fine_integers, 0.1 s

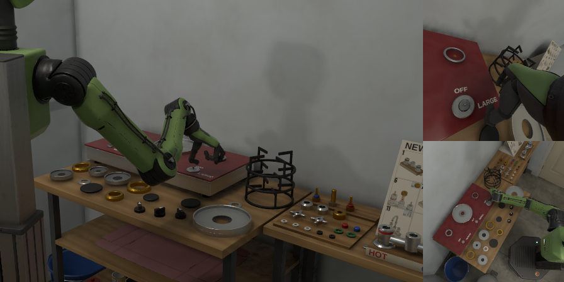R 502 -443 913, -1 1 -100, 33 -94 -2, 33, tips 16 14 109, 16 80 110, 6 43 74, -10 40 66. Base. Camera -1250 -767 1559, 94 17 -30, 18 -98 2
50161,-44292,91279,-30800,-5308,98,3262,1591,1400,10851,1559,7993,10975,641,4331,7370,-991,3986,6573,0,0,0

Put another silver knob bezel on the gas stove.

48622,-46979,90956,-31129,-2594,173,3274,1550,1402,10894,1548,7933,10901,642,4339,7328,-990,3994,6612,0,0,-1
